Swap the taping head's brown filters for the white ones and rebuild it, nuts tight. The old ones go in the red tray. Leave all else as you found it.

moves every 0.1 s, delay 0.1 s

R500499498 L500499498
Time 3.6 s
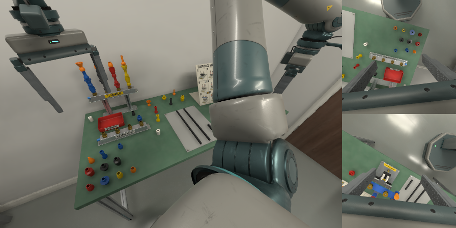C543 R613571361500600500431500428128e532478355 L433552329500600500431500428128e387506261 E453542

B500499497
B501496490
B503491480
B504486469
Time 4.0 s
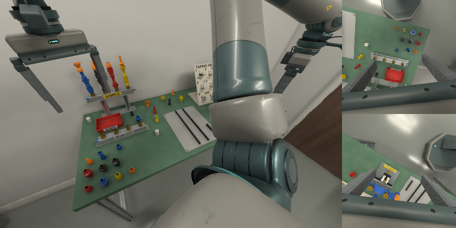C542 R613570361500600500431500428128e532478356 L433552329500600500431500428128e387506260 E453542

B505481458
B505477449
B506474441
B507471434
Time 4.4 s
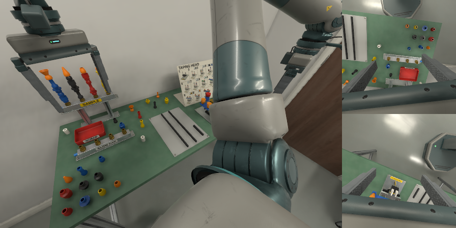C543 R613571361500600500431500428128e529478355 L434552329500600500431500428128e386506257 E453542

B508468428
B508465423
B508464420
B508463418
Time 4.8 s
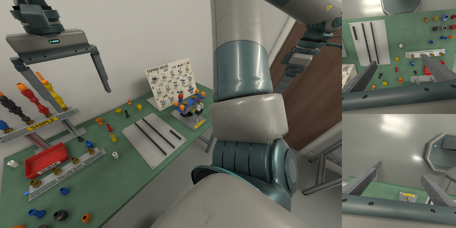C543 R613571361500600500431500428128e528478354 L434552329500600500431500428128e386506256 E453542

B507463417
B507463417
B507465420
B508467424
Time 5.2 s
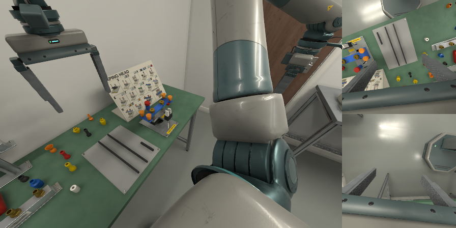C543 R613571360500600500431500428128e528478354 L434552329500600500431500428128e385505255 E453542

B507469429
R499498498 B507471435
B506474442
B506478450
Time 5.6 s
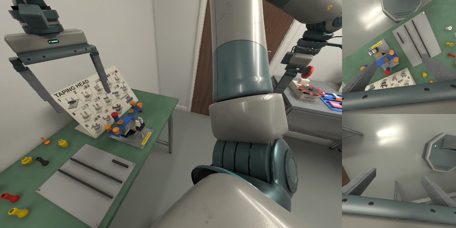C543 R613571360500600500431500428128e529478354 L433552329500600500431499428128e385506256 E453542

B504483460
B503487470
B502492481
B502496491
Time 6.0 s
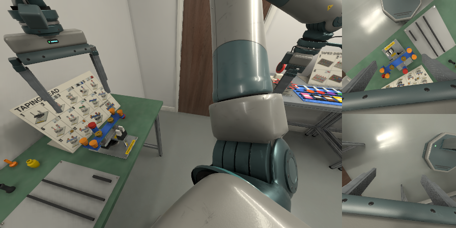C543 R612571360500600500431500428128e530478354 L433552329500600500431499428128e386506259 E453542

hold
hold
hold
hold
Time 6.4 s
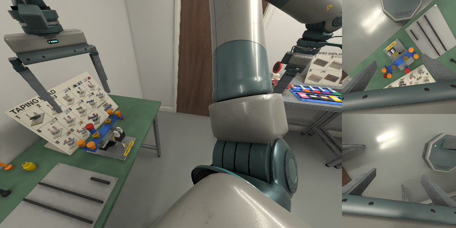C543 R613570361500600500431500428128e532478355 L433552329500600500431500428128e387506261 E453542

E501500
E513500
L499499498 E538500
R499498498 E570500
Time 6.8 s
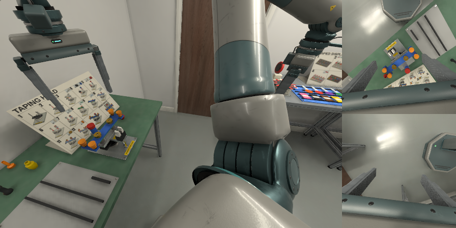C543 R616571358500600500429500429128e535478354 L436552331500600500429500429128e388506263 E455542

E603500
E630500
E647500
E654500
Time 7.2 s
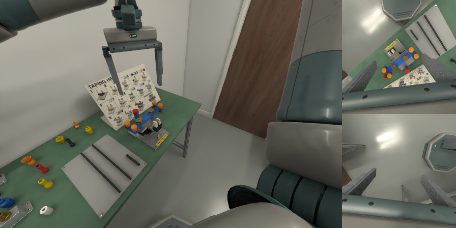C543 R658571298500600500406500465128e583478328 L482552348500600500406500465128e411506307 E479542

E650499
E635499
E609500
E575500
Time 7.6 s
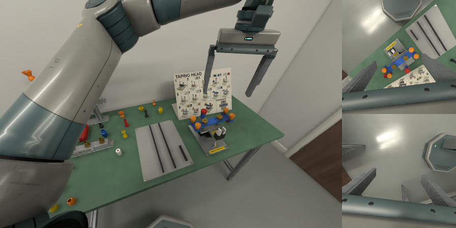C542 R666571193500600500403500526128e623478261 L553552336500600500403500526128e470506344 E515542

hold
hold
hold
hold
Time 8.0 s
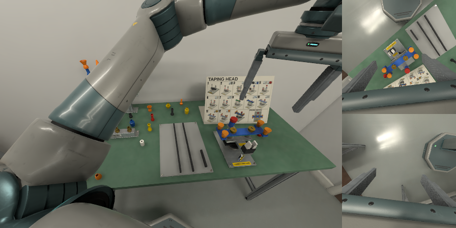C542 R656571161500600500410500544128e626478237 L572552323500600500410500544128e493506347 E526542

hold
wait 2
R501500510500497500460 L502505503500504500460e503499498
R504502522500492500460 L508513507500510500460e505500497
R510504543500486500460 L516525515500519500460e512511499
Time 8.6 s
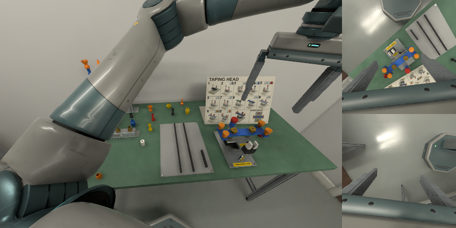C542 R656571163500600500410500543107e626478237 L573553324500600500412500547107e493506347 E526542

R514505560500480500460 L524536522500526500468e519524501
R517506573500476500500 L530544528500532499500
R518507579500474500500 L533549530500536499500
R519508581501474499500 L534550531501538499500
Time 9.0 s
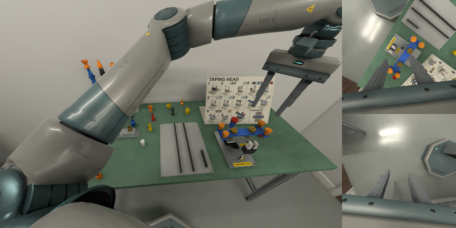C542 R662573183499600499402500520052e620479250 L582566331499600500431500572060e498512347 E526542

R519508581501473499500 L533551529501537499500
R519507581501473500500 L528550525501532499500
R519507581501473500500e477510535 L522548519501525499500
R519507582501473500500e479511530 L512539512501515499500
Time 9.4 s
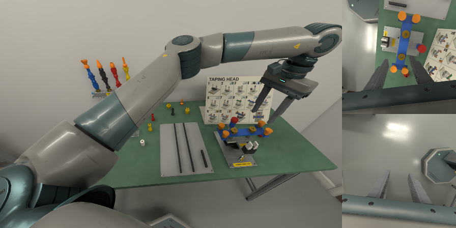C542 R669576212499600499401499488052e611482266 L593584341499600499467501594060e508526346 E526542

R519507582502473499500 L505528505501507499500
R519507582502473499500 L500514501
R519507582502473499500
R520508582501473500500 L499500499
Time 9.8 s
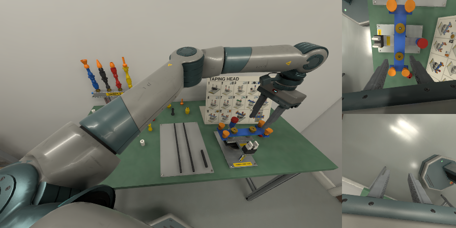C542 R676579240500600499410499456052e604486276 L596593343500600500476500597060e511533345 E526542

R520508582501473500500e499520519
R521508582501473500500e503521515
R520507582502473499500e506522513
R520506582502473499500e511526512
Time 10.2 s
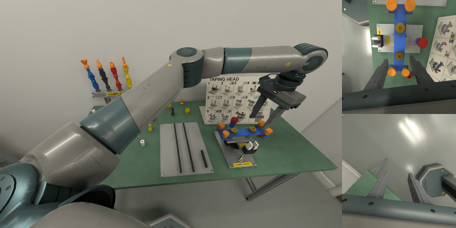C542 R684583269499600499429498430052e602493283 L596594343500600500476500597060e511533345 E526542

R520506582502473499500e516529510
R520507582501473499500e522534508
R520507580501474499500e528538504
R518506572501476499500
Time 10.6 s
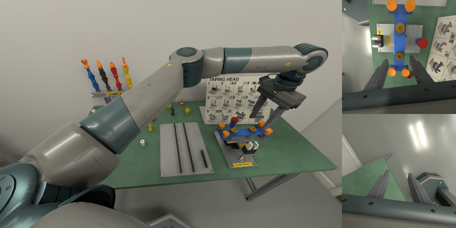C542 R691586298499600499456499410052e607502287 L596594343500600500476500597060e511533345 E526542

R516505563502479499500
R513504552502483500500
R510502540502487500500
R507500526502491500500
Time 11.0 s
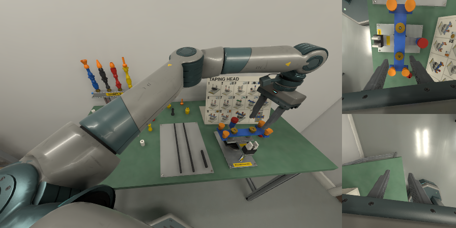C542 R697589320499600499479499402052e616516287 L596594342500600500476500597060e510533345 E526542

R503499512
R500498503501498499500
hold
hold
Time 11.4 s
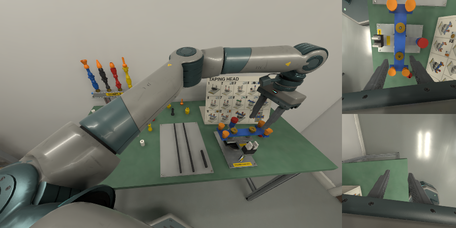C542 R698589325500600500485500401052e622522284 L596594342500600500476500597060e510533345 E526542

hold
hold
hold
R497498497 L498499499
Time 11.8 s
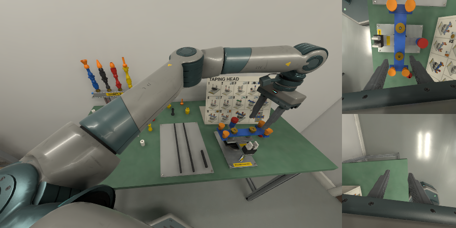C542 R699589325500600500485500401052e622522285 L596594342500600500476500597060e510533345 E526542

R496497496 L497498498
hold
hold
hold
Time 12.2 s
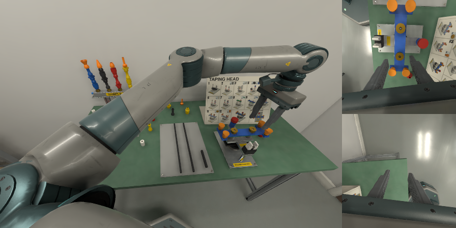C542 R698588324500600500485500401052e621521285 L595593342500600500476500597060e510533345 E526542

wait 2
Re505511500
Re504516503
Re503520505
R498499499e503521505
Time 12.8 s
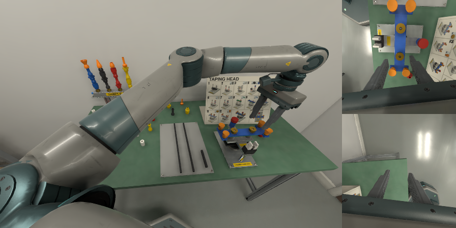C542 R698588324500600500485500401052e621522286 L595593342500600500476500597060e510533345 E526542

Re504521504
Re505521503
Re505522502
Re506521500
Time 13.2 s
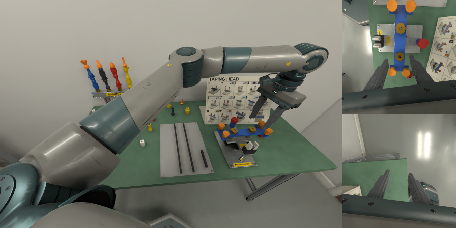C542 R698589324500600500485500401052e620528288 L595593342500600500476500597060e510533345 E526542

Re507520499
Re509517497
Re508518497
Re509518496
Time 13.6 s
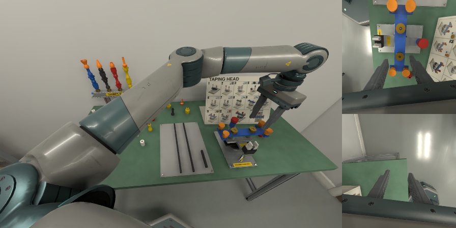C542 R698589324500600500485500401052e621534290 L595593342500600500476500597060e510533345 E526542

Re510518495
Re510516494
Re511515493
Re511515492
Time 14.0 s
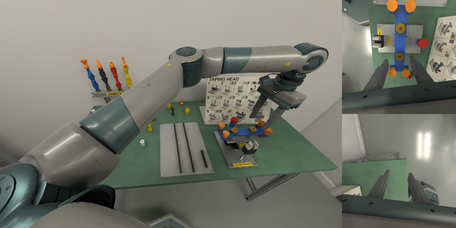C542 R698588324500600500485500401052e622540290 L595593342500600500476500597060e510533345 E526542

Re511515491
Re512514490
Re512511490
Re512510489
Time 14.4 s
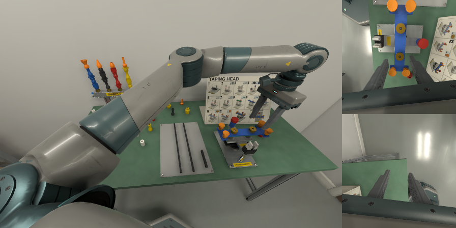C542 R698589324500600499485499401052e624546288 L595593342500600500476500597060e510533345 E526542

Re511509489
Re511507489
hold
hold
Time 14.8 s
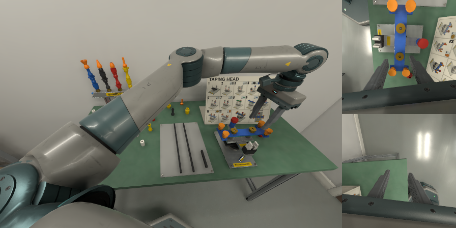C542 R698589324500600499485499401052e627550286 L595593342500600500476500597060e510533345 E526542

hold
hold
R498498499
R498497499
R499496500501500499500
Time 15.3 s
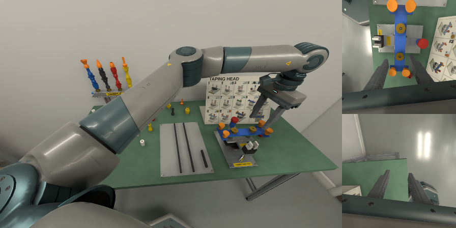C542 R698588324500600500485500401052e628550285 L595593342500600500476500597060e510533345 E526542

R500494501
R500492502502499498500e505496496
R501489503502499497500e507496494
R502487504502498496500e505497494
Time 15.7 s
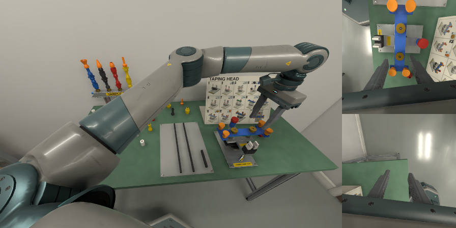C542 R699587325501600501486501401052e628549284 L595593342500600500476500597060e510533345 E526542

R503485506503498496500e506492494
R503482508503497495500e507490494
R503482508503497495500e507491492
R503481509503497495500e507489492
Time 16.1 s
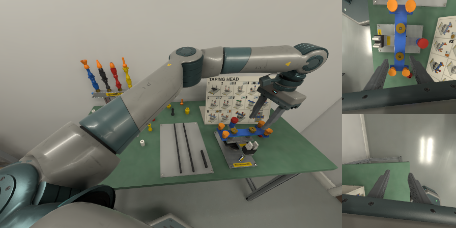C542 R701583327506600504488504401052e630549283 L595594342500600500476500597060e510533345 E526542

R502481510504496495500e507490493
R501481510504496495500e507489494
R499483510503495495500e507490493
R498483511502495496500e506486491
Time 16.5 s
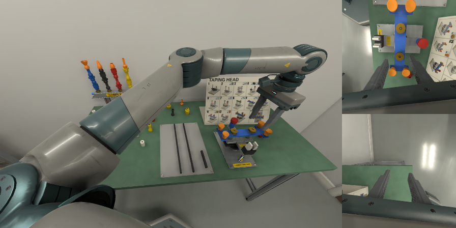C542 R702577331512599507493508401052e632548281 L595594342500600500476500597060e510533346 E526542

R497485510502495496500e506489493
R496488509502495497500e507489492
R495491508502494498500e506491492
R494495507501495499500e507490490
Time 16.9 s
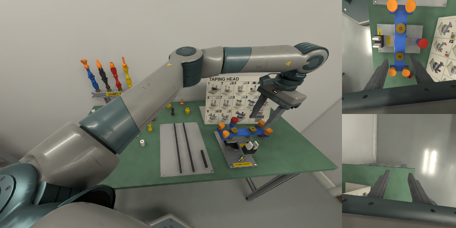C542 R702572335516598510500510401052e634545278 L595593342500600500476500597060e510533345 E526542

R493498506500495499500e507490492
R492501503499496500500e505492493
R491504501499496501500e505493493
R492507499499496502500e505493493
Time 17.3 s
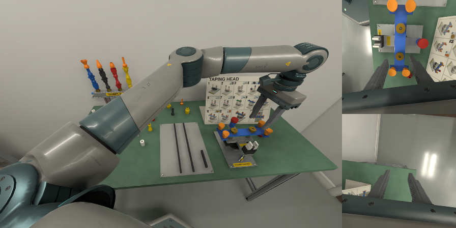C542 R701571338517598510506510401052e637543275 L595593342500600500476500597060e510533345 E526542

R492509498498497503500e503492493
R492511495498498504500e505491494
R491513494498498504500e505494495
R492514492497499504500e503495494
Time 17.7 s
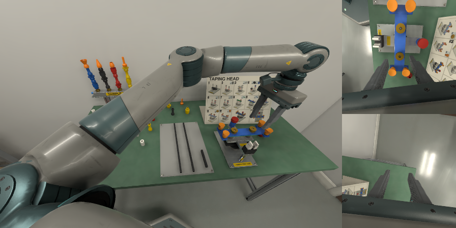C542 R699574338514599508509507401052e639541272 L595593342500600500476500597060e510533345 E526542

R493514491497499505500e501495496
R493513490497500505500e501494497
R493514489498500505500e503496497
R494514489498501504500e502500497
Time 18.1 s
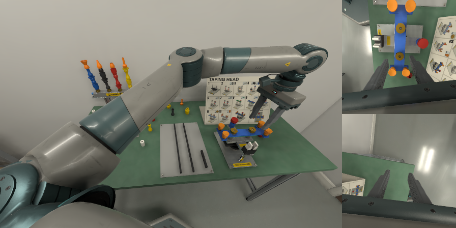C542 R697580335508600505510504401052e641541268 L595594342500600500476500597060e510533346 E526542

R495512489498501504500e501498499
R495511489498501504500e500498500
R495509490498501504500e498496501
R496507491
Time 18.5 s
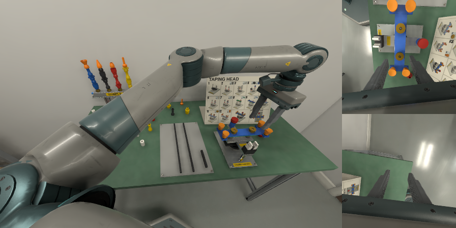C542 R696585332504600502509502400052e643541266 L595593342500600500476500597060e510533346 E526542

R496505492499501502500
R496504494499501502500
hold
R497500498
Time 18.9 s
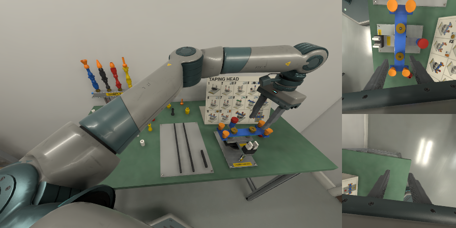C542 R696587330501600500507500400052e644541264 L595593342500600500476500597060e510533346 E526542

R497499498
hold
hold
hold
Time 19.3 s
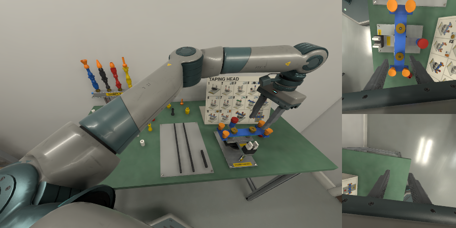C542 R696588330500600500507500400052e644541265 L595593342500600500476500597060e510533346 E526542

hold
hold
hold
R496498499
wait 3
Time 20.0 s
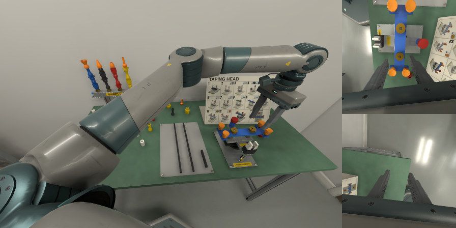C542 R695587330500600500507500400052e644541265 L595593342500600500476500597060e510533346 E526542

R497499498 L499509501500508500482
L499518501500515500500
L499528501500515500500
L498529500500509500500
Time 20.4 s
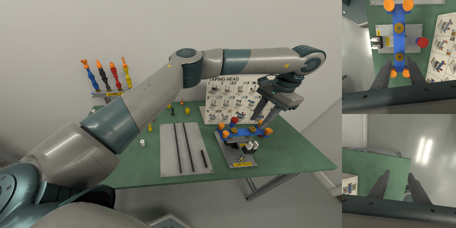C542 R695587330500600500507500400052e644541265 L596596343500600500483500599042e510535346 E526542

L498527500
L498522500
L498514500
hold
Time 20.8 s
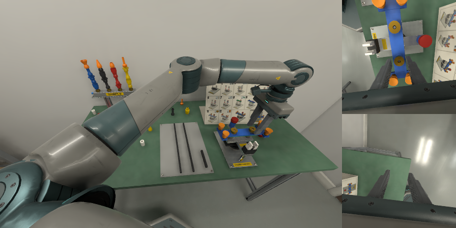C542 R695588330500600500507500400052e644541264 L596606343500600500491500600042e510540347 E526542

hold
hold
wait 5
L498498499500500500460
L498498499500500500460
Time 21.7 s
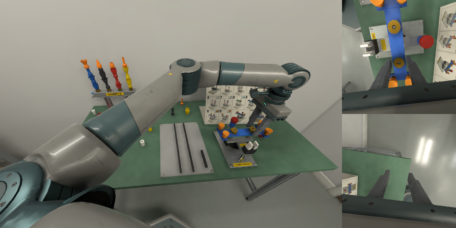C542 R695588330500600500507500400052e644541264 L595608343500600500491500600042e510541347 E526542

L498499500500500499471
hold
L498499500500488500500
L498498500500465500500
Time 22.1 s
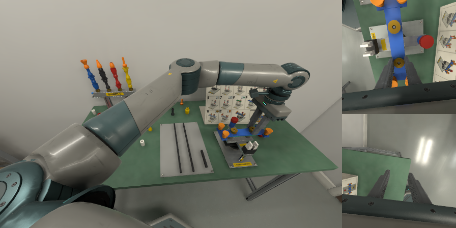C542 R695588330500600500507500400052e644541264 L595608343500600500491500600029e509541347 E526542

L498498499500444500500
L498498499500433500500
L498498499500431500500
L498498500500430500500
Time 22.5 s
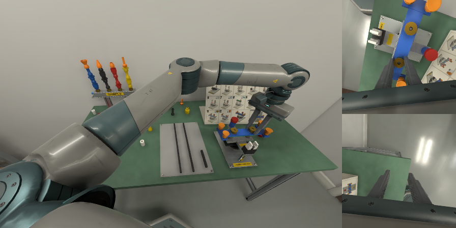C542 R695588330500600500507500400052e644541264 L595608343500600500441500581029e509541347 E526542

L498498500500430500500
L498498500500430500500
L498498500500430500500e502494497
L498498500500429500500
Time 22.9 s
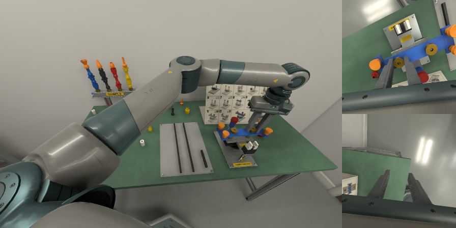C542 R695587330500600500507500400052e644541264 L595607343500600500400500510029e509539347 E526542

L498498500500429500500
L498498500500430500500
L498498500500430500500
L498498500500430500500
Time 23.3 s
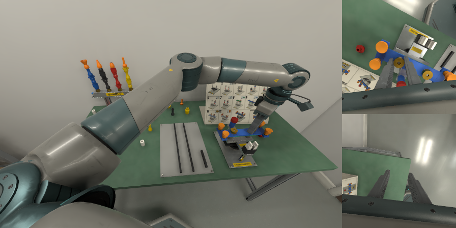C542 R695588330500600500507500400052e644541264 L595608343500600500427500431029e510537347 E526542

L498498500500430500500
L498498500500430499500
L498498499500430499500
L498498499500429499500e504491496
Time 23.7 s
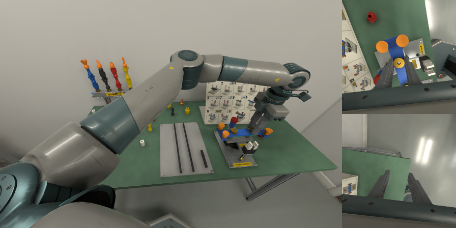C542 R695588330500600500507500400052e644541264 L595608343500600500503500400029e510535346 E526542

L498498499500429500500
L498498499500430500500
L498498499500430500500
L498498499500430500500
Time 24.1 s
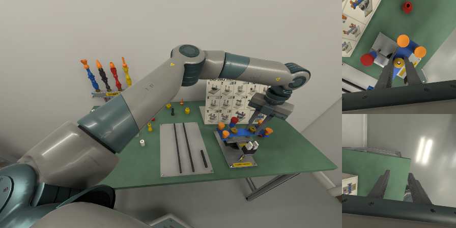C542 R695588330500600500507500400052e644541264 L595607343500600500578500437029e510531345 E526542

L498498499500430500500
L498498499500430500500
L498498499500430500500
L498498499500430500500
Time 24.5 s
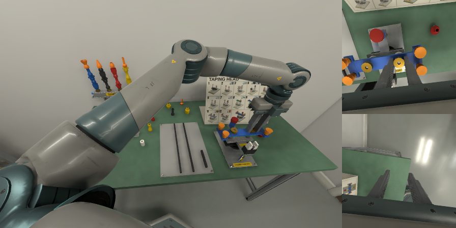C542 R695588330500600500507500400052e644541264 L595607343500600500599500516029e510528344 E526542

L498498499500430500500
L498498499500437500500
L498498499500458500500
L498498499500480500510
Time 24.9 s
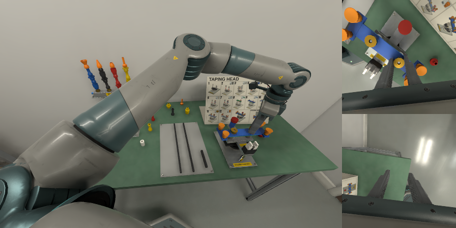C542 R695588330500600500507500400052e644541264 L595607343500600500555500584029e511524342 E526542

L498498500500494500508
L498499500
hold
L498499499500507499500
